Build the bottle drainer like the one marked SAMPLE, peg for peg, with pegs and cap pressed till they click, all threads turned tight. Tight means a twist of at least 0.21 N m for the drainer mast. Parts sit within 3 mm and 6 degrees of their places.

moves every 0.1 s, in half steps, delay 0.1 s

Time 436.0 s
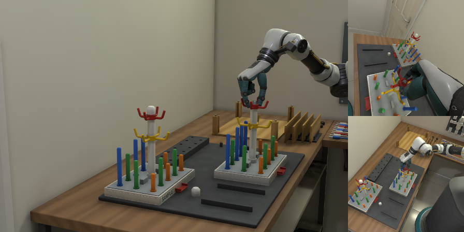C512 R565568646503599484406497465012t515527624i515563625m507545563r490543556l478542551e651557694

Rt500501500i500499500
R500496497t500498500i500502500
Rt500496500i500504500
Rt500494500i500507500m500500502r500499502l500499501
Rt500496500i500507500m500499506r500497503l501497503
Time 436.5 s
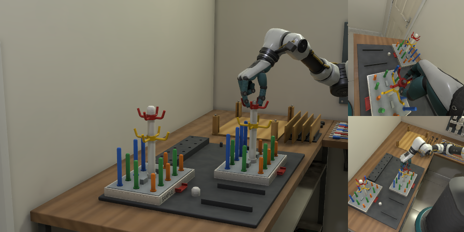C512 R565568646503599484407497465016t515524625i515565625m507545563r490543556l478542551e651557695

Rt500499500r500499505l501498505
Rm500500506r500499504l500499503
R498486496m499500506l500500502
R498468496500498500500r500500502l500500502
R488454489500494500500r500500502
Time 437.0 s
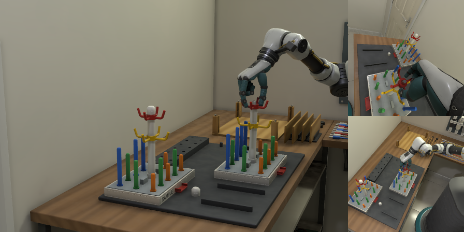C512 R565567646503599484407497465022t515521625i515572625m506544572r490541561l478539555e650556695

R474454475500486500500r500500502
R455466457500482500500m500500501r500500502l501500502
R440482444500480500500r500500502
R433496437500478500500r500500502
R430512431501480501500l500500501
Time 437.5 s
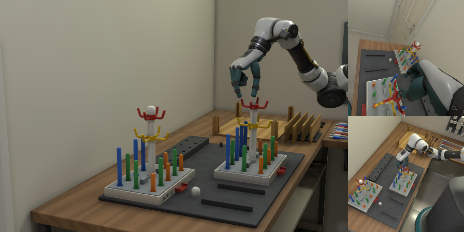C512 R556559638505599484412497453022t515521625i515573625m506543574r490541565l479539558e629566669

R430528428501482501500r500499501l500500501
R437548427501486501500
R444562431503490503500
R454572435503496503500
R459578439
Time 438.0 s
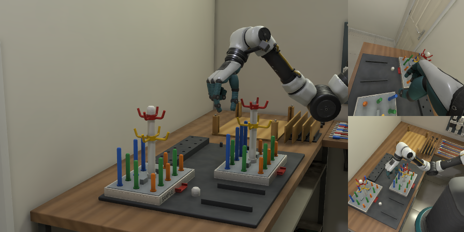C512 R539570620507599486419497441022t515521625i515573625m506543574r490540566l479539559e619568640

R460582440501500501500
R460582440
R457580438501500501500
R456580439
R454580438500500503500
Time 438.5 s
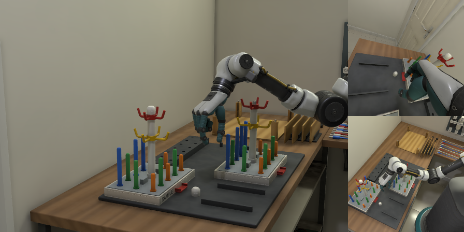C512 R529591604508599487420498440022t515521625i515573625m506543574r490540566l479539559e618567624

R456576442
R462568447
R469556460502504504500
R481544476502506504500
R493532490
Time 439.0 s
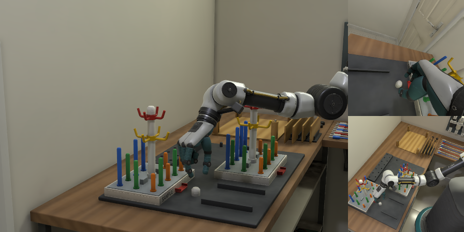C512 R519608591507599487420498440022t515521625i515573625m506543574r490540566l479539559e613560617

R500518500500504500500
hold
hold
hold
hold
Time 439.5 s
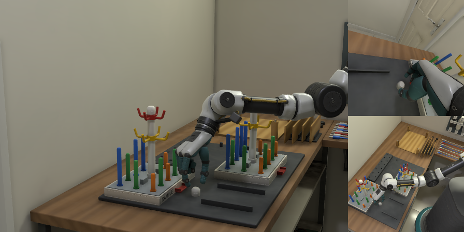C512 R518612590506599487419498441022t515521625i515573625m506543574r490540566l479539559e613559617

hold
hold
R504496501
hold
R504496501
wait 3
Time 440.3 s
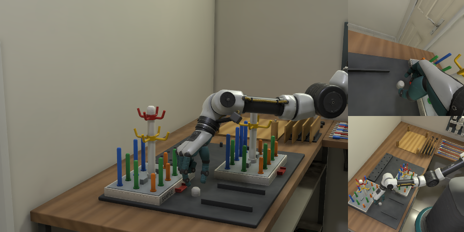C512 R519612591506599487419498441022t515521625i515573625m506543574r490540566l479539559e613560617

R501510499
R501524499
R501532499
R501528499500500503500
R501516499
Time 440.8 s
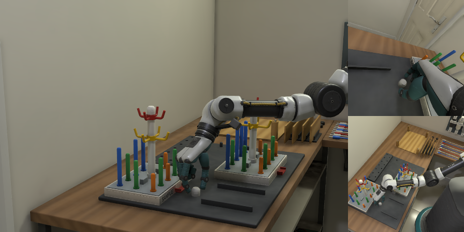C512 R518617591506599487419498441022t515521625i515573625m506543574r490540566l479539559e612559617

hold
hold
Rt500506500i500496500
R503498497
Ri500496500
Rt500506499i500496500
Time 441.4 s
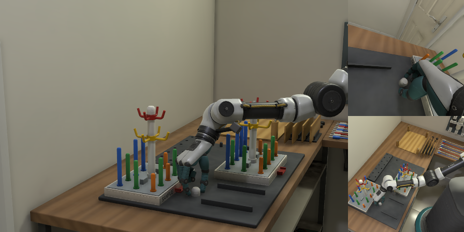C512 R518619591505599487419497441018t515524625i515570625m506543574r490540566l479539559e612559617

Rt500506499i500496500
Rt500506500i500496500
Ri500496500
Rt500504500i500496500
Rt500502499i500499500
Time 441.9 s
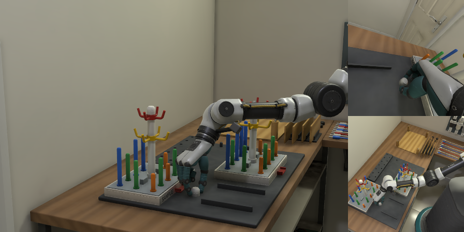C512 R518619591506599487419497441011t515529625i516565626m506543574r490540566l479539559e612559617

Rt500509497i500493498m500500499r500500499l500500499
Rt501515496i502487496m500500497r500500497l500500497
Rt501518494i502483494l501500497
R503494500t501514496i502487496m500500497r500500497
R504478501500496500500t501509498i501492498m500500497r500500497l501501498
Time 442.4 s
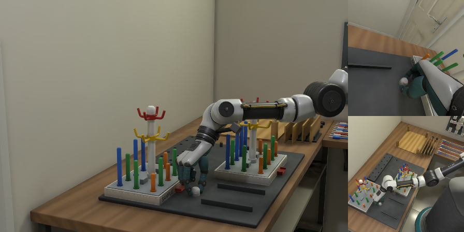C512 R518619591506599487419497441008t515531624i516564625m506543572r490540563l479539557e612559617

R507460507500494500500t501507498i501494498m500500497l501501498
R522440526500488500500i501493498m500500497r500500497l500500498
R540430548500482500500m500500497r500500497l500500498
R550424567500482500500i501492498m500500497l500500498
R554422571500486500500t501510498i501490498m500500497r500501498l500501498
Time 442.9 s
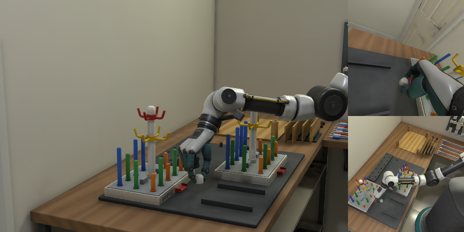C512 R523607598506599488425497434008t515531624i515564625m506544567r490540559l479540554e617565624

R553422572t501511497i502488497m500500497
R553420572500496497500t501513496i502487496m500501498l500501499
R551418571t501515495i502485495r499501499l500501499
R551416571501502499500t501516495i502484495m500501499
R550414569500506500500r500501499
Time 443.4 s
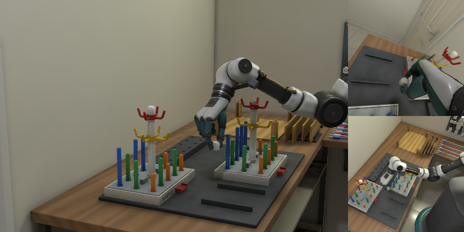C512 R536588616507599488428497431008t515531624i515563625m506544563r490541557l478541552e622571640

R549414568499510499500r500501499
R551414568499512499500
R557418565500512497500
R567424563501508499500
R574434562
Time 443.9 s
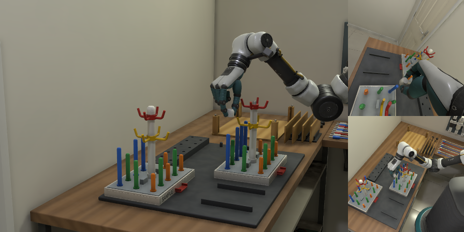C512 R548568633506599488422497437008t515531624i515563625m506545563r490542556l478542551e627567665

R572452552
R568466542499502499500
R559478531
R540492519499504499500
R521504506499508499500
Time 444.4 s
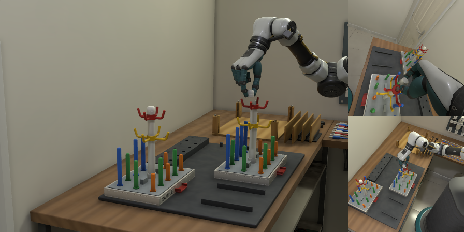C512 R563559645506599488421497439008t515531624i515563625m506545563r490542556l478542551e641554693

Rt501511497i502489496r500501499
R500502497t501506499i501493498
R499498499r500501500
hold
Rt501508498i501494498m500500501
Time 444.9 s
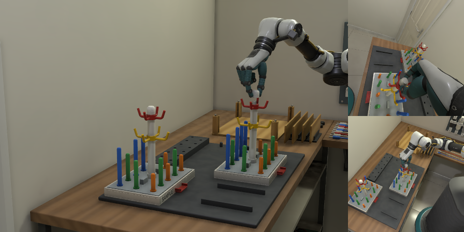C512 R566560646506599487419497441009t515530624i515564625m506545563r490543556l478542551e647548699

hold
hold
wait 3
R498498496
R497498494
hold
